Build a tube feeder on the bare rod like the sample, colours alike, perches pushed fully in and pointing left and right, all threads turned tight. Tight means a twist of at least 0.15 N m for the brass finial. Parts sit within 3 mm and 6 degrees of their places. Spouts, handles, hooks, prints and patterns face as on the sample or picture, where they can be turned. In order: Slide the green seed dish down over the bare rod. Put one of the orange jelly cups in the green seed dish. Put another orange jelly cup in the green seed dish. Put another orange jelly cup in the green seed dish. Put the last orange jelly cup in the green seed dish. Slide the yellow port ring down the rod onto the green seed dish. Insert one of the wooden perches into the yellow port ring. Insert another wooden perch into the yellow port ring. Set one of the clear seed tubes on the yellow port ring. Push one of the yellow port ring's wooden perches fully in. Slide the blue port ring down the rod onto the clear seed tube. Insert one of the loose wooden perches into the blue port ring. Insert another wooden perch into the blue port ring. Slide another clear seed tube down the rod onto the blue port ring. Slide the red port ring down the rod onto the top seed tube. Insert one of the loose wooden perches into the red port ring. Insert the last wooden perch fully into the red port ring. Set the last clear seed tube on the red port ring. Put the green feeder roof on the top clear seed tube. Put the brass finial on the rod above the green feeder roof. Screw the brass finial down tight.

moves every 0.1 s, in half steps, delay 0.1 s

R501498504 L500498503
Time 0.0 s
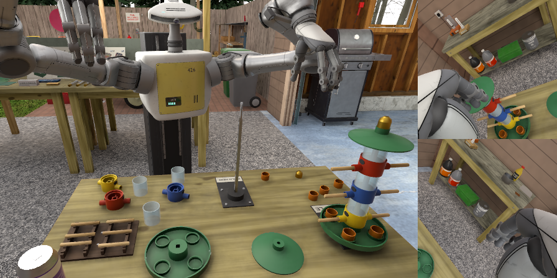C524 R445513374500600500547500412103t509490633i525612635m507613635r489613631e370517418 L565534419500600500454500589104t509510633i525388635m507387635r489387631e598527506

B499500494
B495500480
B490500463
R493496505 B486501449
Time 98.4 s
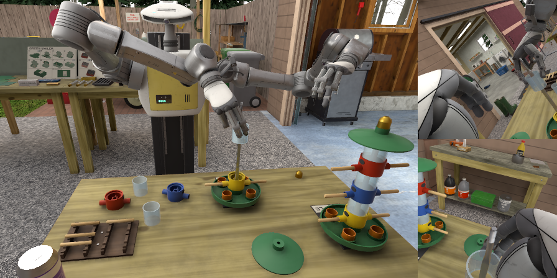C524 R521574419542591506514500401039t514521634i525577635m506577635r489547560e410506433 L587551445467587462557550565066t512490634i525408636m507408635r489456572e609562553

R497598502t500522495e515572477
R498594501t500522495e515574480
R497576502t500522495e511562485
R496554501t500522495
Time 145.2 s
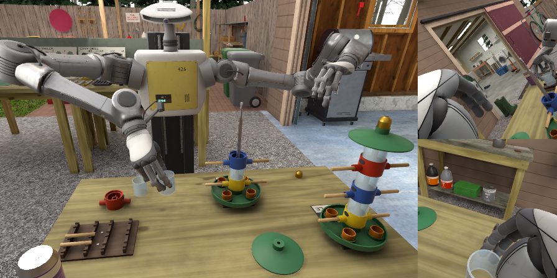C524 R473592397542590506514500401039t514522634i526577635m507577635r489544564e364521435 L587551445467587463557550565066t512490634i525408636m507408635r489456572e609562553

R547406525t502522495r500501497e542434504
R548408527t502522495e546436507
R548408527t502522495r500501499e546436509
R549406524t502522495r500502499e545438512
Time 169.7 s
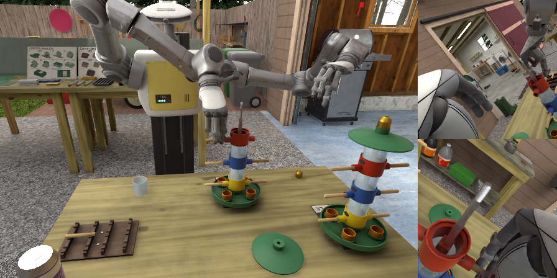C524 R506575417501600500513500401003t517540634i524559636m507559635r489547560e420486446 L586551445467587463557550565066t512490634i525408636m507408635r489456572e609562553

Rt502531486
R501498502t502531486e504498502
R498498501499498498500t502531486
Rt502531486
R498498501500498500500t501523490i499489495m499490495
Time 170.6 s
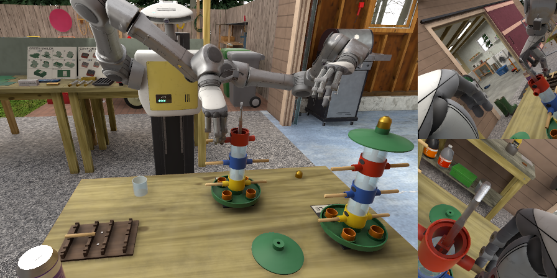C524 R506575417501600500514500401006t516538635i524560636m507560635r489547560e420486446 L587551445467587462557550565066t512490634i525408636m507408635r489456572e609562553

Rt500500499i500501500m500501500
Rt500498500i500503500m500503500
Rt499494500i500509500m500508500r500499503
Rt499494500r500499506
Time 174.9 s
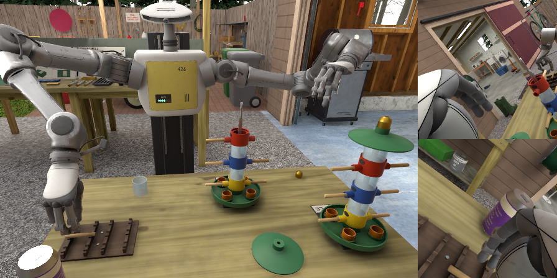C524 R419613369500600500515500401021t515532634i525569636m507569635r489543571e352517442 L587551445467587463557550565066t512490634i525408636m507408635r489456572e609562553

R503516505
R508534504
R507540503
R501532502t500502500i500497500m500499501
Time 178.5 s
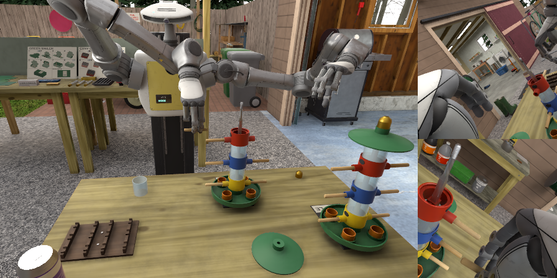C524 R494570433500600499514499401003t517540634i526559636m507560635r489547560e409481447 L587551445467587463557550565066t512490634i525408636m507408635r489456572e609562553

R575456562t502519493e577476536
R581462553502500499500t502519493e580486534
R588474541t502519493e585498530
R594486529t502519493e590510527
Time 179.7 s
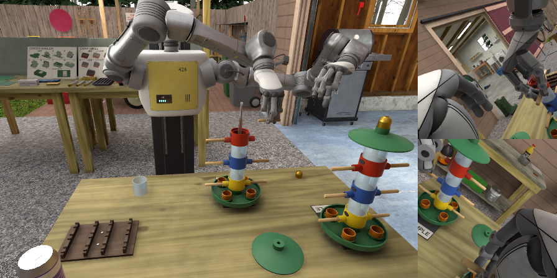C524 R548568434499600501514501401003t517540634i526559636m506560635r489547560e455500455 L587552445467587463557550565066t512490634i525408636m507408635r489456572e609562553

R486534442t502519493
R480530451t502519493
R481522467t502519493
Rt502519493
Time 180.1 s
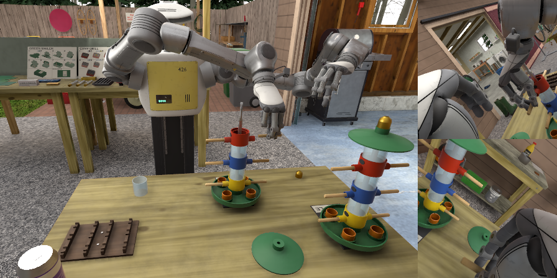C524 R545575423500600501514501401003t517540634i526559636m507560635r489547560e452506450 L587551445467587463557550565066t512490634i525408636m507408635r489456572e609562553

Rt502519493
R497496502t502519493
Rt502519493
Rt502519493
Rt502519493
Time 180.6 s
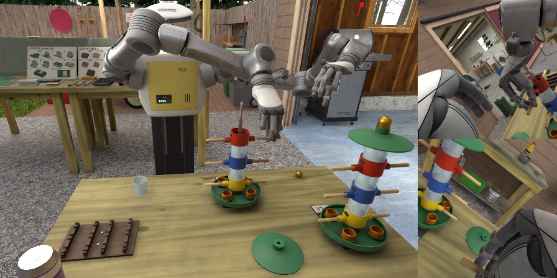C524 R545575423500600500514500401003t517540634i526559636m507560635r489547560e451506449 L587551445467587463557550565066t512490634i525408636m507408635r489456572e609562553

R496498501t502519493
Rt502519493
Rt502519493
Rt502519493
Rt502519493
Rt502519493
R494496502499504498500t502519493
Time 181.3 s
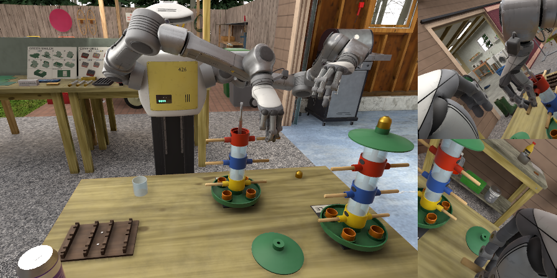C524 R545575423500600500514500401003t517540634i526559636m507560635r489547560e451506449 L587551445467587463557550565066t512490634i525408636m507408635r489456572e609562553

R491496504499506498500t502519493
R485498503t502519493i497489495
R481498501t502519493
R479498498t502519493
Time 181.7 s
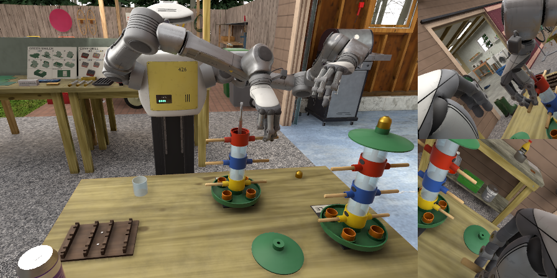C524 R542575423501600500512500401003t517540634i525559635m507560635r489547560e449505448 L587551445467587462557550565066t512490634i525408636m507408635r489456572e609562553

R480498497t502519493
R487498499t502519493
Rt502519493
R494498502t502519493
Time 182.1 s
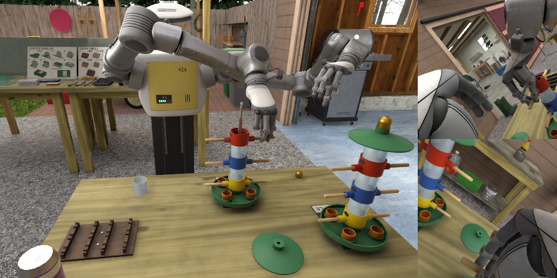C524 R540575422501600500512500401003t517540634i525559635m507560635r489547560e447504447 L587551445467587462557550565066t512490634i525408636m507408635r489456572e609562553

Rt502519493i498489496
Rt502523491i498487495m499490495
R490498500t503528487i497484493m499487493
R484498499t503529487i496484493
R479498498t503530487i495484493m498486493e492496496
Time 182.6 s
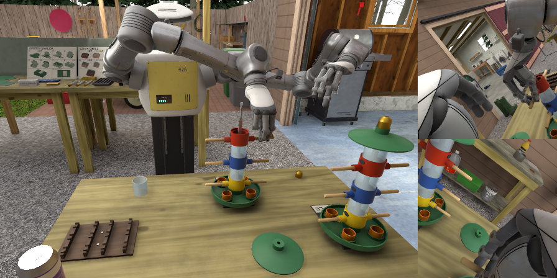C524 R539575422501600500512500401002t517541634i527559635m508560635r489547560e446504447 L587551445467587462557550565066t512490634i525408636m507408635r489456572e609562553

R479498498t503530487e490494497
R486498500t503530487i496483493
R487498499t503529487
Rt503529487i496482492
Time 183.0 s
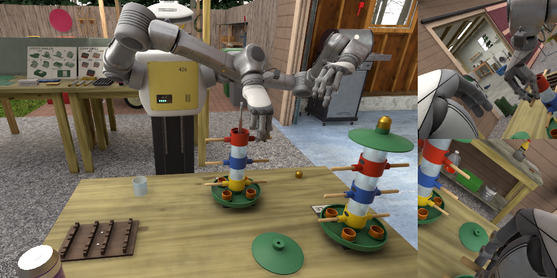C524 R538575422501600500512500401002t517541634i527560636m506560635r489547560e445503446 L587552445467586462557550565066t512490634i525408636m507408635r489456572e609562553

R489498498500502500500t503529487
Rt503528487m500485492
Rt502522489i496489495m500488493
R494502502501500502500t501517493i497492497m500491495
R496500501t501512496i498494498m500493497r500499501
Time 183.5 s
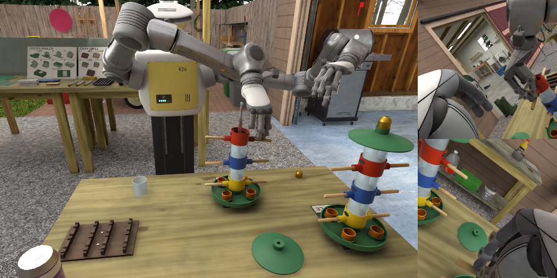C524 R537574422502600500512500401000t518547632i526555634m506558634r489547560e444502446 L587551445467587462557550565066t512490634i525408636m507408635r489456572e609562553

R497500502500498500500t500506498i499496499m500496498r500499502
Rt499501499i499499499m500499499r500498504
Rt499500500
R498500501t499494501i500504500m500504500r500499505
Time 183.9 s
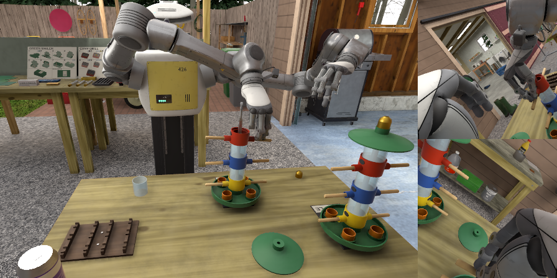C524 R537574422502600500513500401000t518547632i526557635m506558634r489545563e444503446 L587551445467587463557550565066t512490634i525408636m507408635r489456572e609562553

Rt498488502i501509501m500509501r500499506
Rt498486501i501511500m500510501r500499506
Rt498490501i500508501
Ri499504500
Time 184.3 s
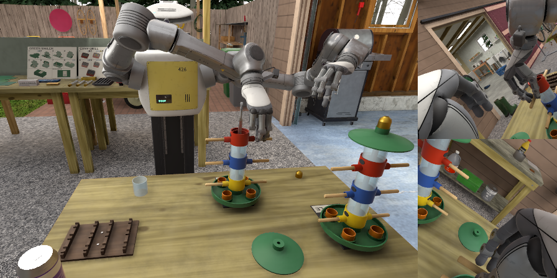C524 R537574422501600500513500401016t516534634i526566635m506567635r489543570e444503446 L587551445467587463557550565066t512490634i525408636m507408635r489456572e609562553

Rt500499500
hold
hold
R498498504
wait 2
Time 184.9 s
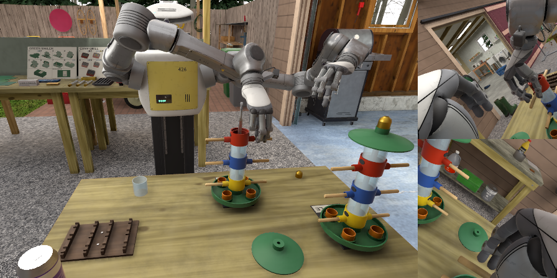C524 R537574422501600500513500401020t516532634i525569635m506569635r489543571e445503446 L587551445467587463557550565066t512490634i525408636m507408635r489456572e609562553

hold
R503500500
R507502500501498502500t500501500i500499500m500499500
R510504500500498503500t501505500i500496500m500495500
R508504501498498501500
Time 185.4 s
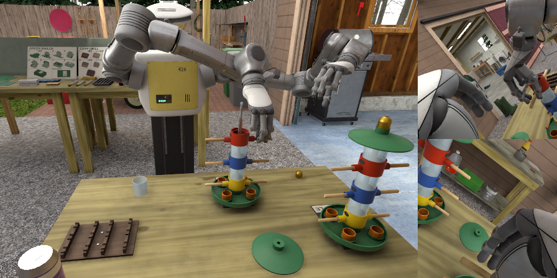C524 R539575422500600501513501401019t516533634i525568635m506568635r489543571e446504447 L587551445467587463557550565066t512490634i525408636m507408635r489456572e609562553

Rt501504500i500496500m500495500
Rt501504500i500496500m500495500
R497496502i500496500m500495500
R498496504t501504500i500495500m500495500
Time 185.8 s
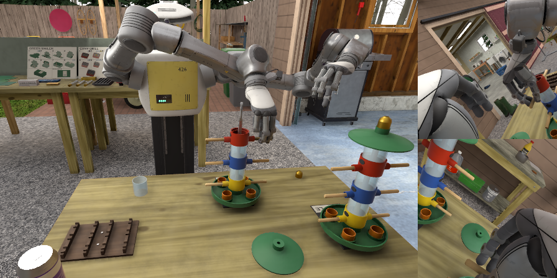C524 R540576422500600500514500401007t517538634i525563635m506562635r489543571e447504447 L587551445467587463557550565066t512490634i525408636m507408635r489456572e609562553

Rt500499500i500495500m500500499
Rt500501500i500498500m500499499
Rt501511497i499497499m500495498r500500499
Rt502521493i498494497m500490496r500500497
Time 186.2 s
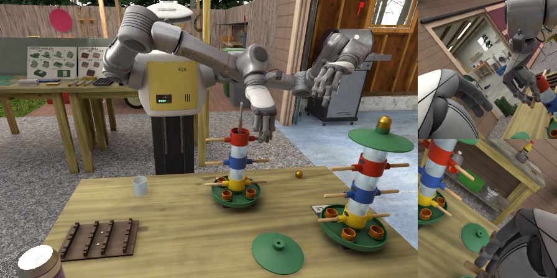C524 R540575422500600500514500401006t516537635i526560636m507560635r489543571e447504447 L587551445467587462557550565066t512490634i525408636m507408635r489456572e609562553

Rt503526489i498490495m499488494
Rt503524490i498489495m499488494r500500497
Rt502524490i498488495m499487493r500500497
R494498502t502523491m499487494r500500497
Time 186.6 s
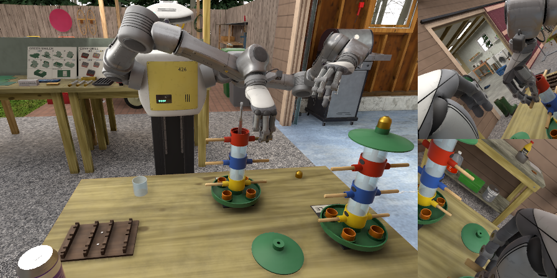C524 R540575422500600500514500401003t517541634i526560635m507560635r489544567e447504447 L587551445467587463557550565066t512490634i525408636m507408635r489456572e609562553

R491498501t502523491r500500497
R490498500t502523491r500501497
R489498498t502523490r500501497
Rt502523490m499487493
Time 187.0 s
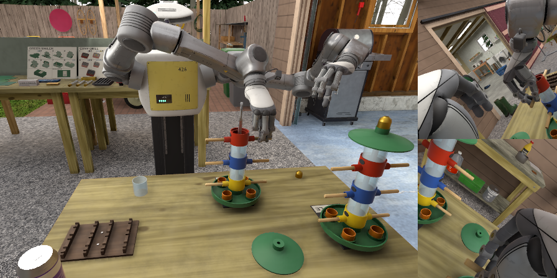C524 R539575422500600500514500401003t517540634i526560635m507560636r489544563e446504447 L587552445467587462557550565066t512490634i525408636m507408635r489456572e609562553

Rt502523490r500501498
Rt502523491
Rt502523491r499501499
Rt502523491r499501499
R494498502500498500500t502523491
R498498504500496500500t502523491
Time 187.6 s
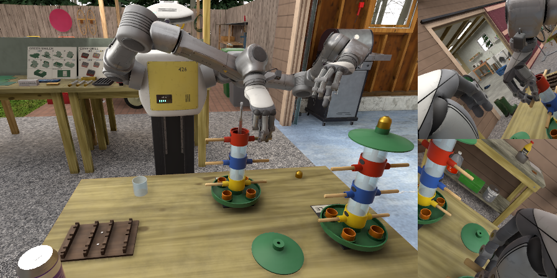C524 R539575422500600500514500401003t517540634i526560635m507559635r489546560e446504447 L587551445467587462557550565066t512490634i525408636m507408635r489456572e609562553

Rt502523491
Rt502518494i498491497m499490495
Rt501506498i499497499m500496498
R498498501t500500499i500501500m500501500
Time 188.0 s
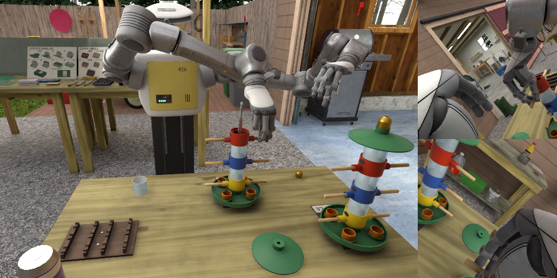C524 R539575423500600500516500401003t517540634i526560635m507559635r488546560e446504447 L587551445467587463557550565066t512490634i525408636m507408635r489456572e609562553

Rt500500499
Rt500500499i500501500m500501500
Rt500499500i500501500m500501500
Rt500498500i500503500m500503500
Rt499494501i500506500m500508500r500499503
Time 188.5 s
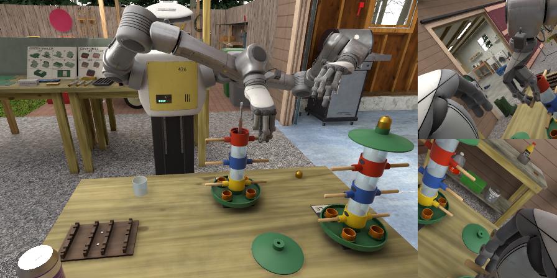C524 R539575422500600500516500401008t516537634i526562635m507562636r488546560e446504447 L587551445467587463557550565066t512490634i525408636m507408635r489456572e609562553

R497498502i500506500r500499506
Rr500499507
Rt500499500i500502500r501499506
R501486502r501499505
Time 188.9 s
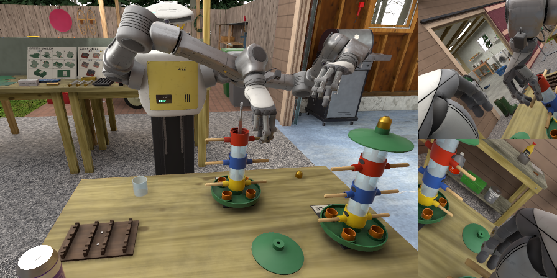C524 R539575423500600500516500401020t515532635i526568635m507569636r489545567e446504447 L587551445467587463557550565066t512490634i525408636m507408635r489456572e609562553

R507468503m500499500
R517448510503500500500t500497500i499503500m500503500r500499502
R523436518506498501500t499493500i499507500m500506500e524478527
R504446537513496501500t499491500i500510500m500510500
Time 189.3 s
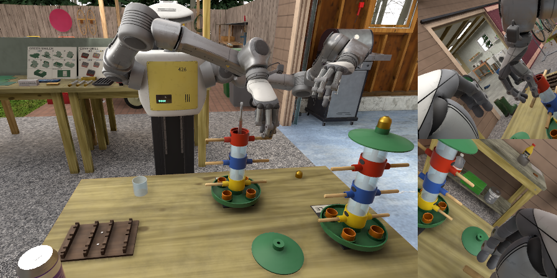C524 R542567424500600502516502401024t515531634i526571635m507571636r489543571e449500450 L587551445467587463557550565066t512490634i525408636m507408635r489456572e609562553

R474468557524492500500t498490500i500511500m500510500
R454482567533490499500t498489500i500510500m500511500
R445486568536488499500t498489500i500510500m500510500
R440490564533488499500
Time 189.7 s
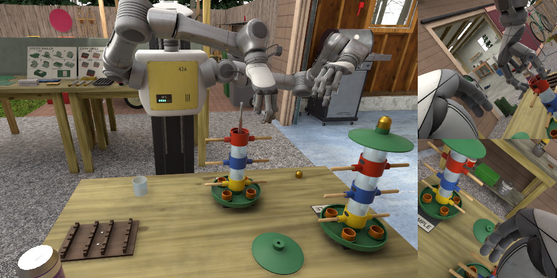C524 R536561438500597523523523405053t513516634i525586635m507586636r489543571e439497446 L587551445467587463557550565066t512490634i525408636m507408635r489456572e609562553

R435492553529488499500e438500471
R424494534523488498500e425502470
R411496516519488496500e411508467
R401502499513490494500
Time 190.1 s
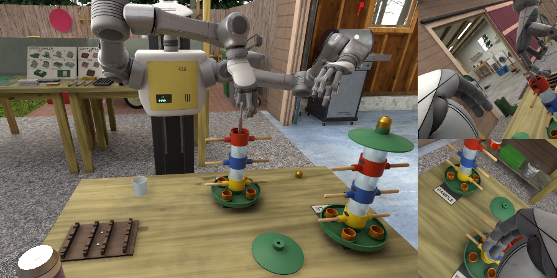C524 R523559447499593538531536412060t512512634i526589635m507589636r489543571e422497440 L587552445467586462557550565066t512490634i525408636m507408635r489456572e609562553

R396506488506490491500
R399520481501490492500
R402532476500490490500
R407544473496492488500
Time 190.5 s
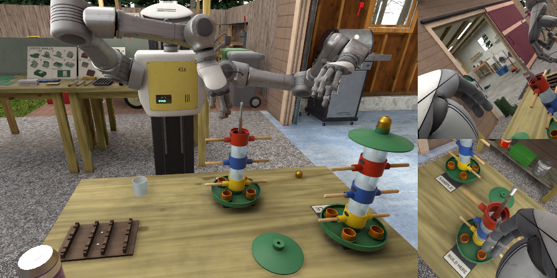C524 R499563443504591541541536416060t512512634i526589635m507589636r489543571e396502434 L587551445467586462557550565066t512490634i525408636m507408635r489456572e609563553

R410552470494494487500
R413556471492494486500e394548499
R415558470494494485500
R416558471494494485500
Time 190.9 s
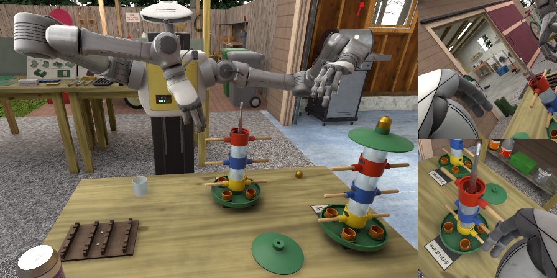C524 R483574437511592537548527417060t512512634i526589635m507589636r489543571e372513434 L587551445467586462557550565066t512490634i525408636m507408635r489456572e609562553

R415560470492494486500
R415560470492494486500
R415558470492494486500
R415558470492494486500
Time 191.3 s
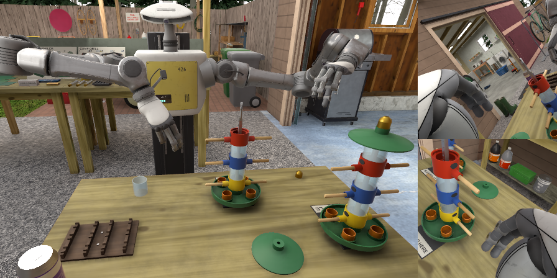C524 R465587430520593532554517418060t512512634i526589635m507589636r489543571e349527441 L587551445467586462557550565066t512490634i525408636m507408635r489456572e609563553

R415560470492494486500
R415560470494494485500e421534558
R416558468494494485500e433524557
R428548475494494487500
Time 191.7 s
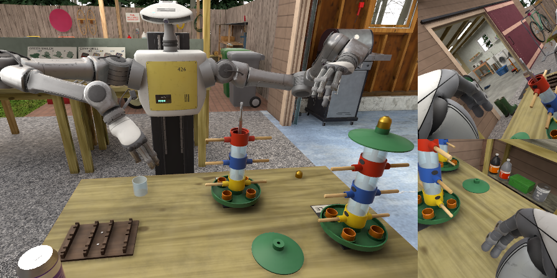C524 R447600423528592528560506420060t512512634i526589635m507589636r489543571e331535454 L587551445467586462557550565066t512490634i525408636m507408635r489456572e609563553

R446536482493496490500
R469522490
R488508496499500498500
hold
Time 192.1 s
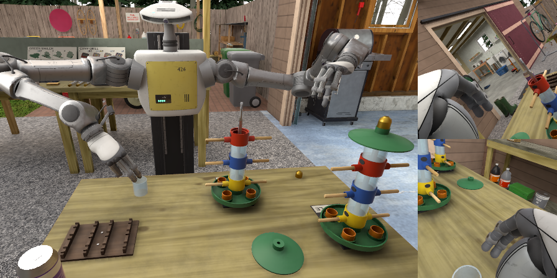C524 R438607420533591526562500421060t512512634i526589635m507589636r489543571e326537459 L587551445467587462557550565066t512490634i525408636m507408635r489456572e609563553

hold
hold
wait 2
R501500502
hold
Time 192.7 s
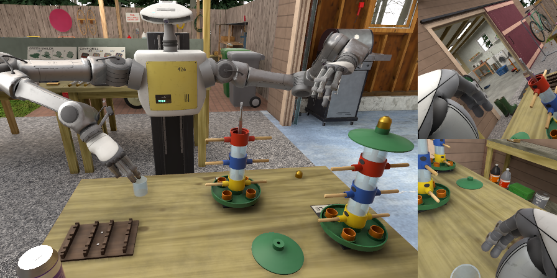C524 R438607420533591526562500421060t512512634i526589635m507589636r489543571e326537459 L587551445467587463557550565066t512490634i525408636m507408635r489456572e609563553

hold
R509514509
R519532516
R520540518
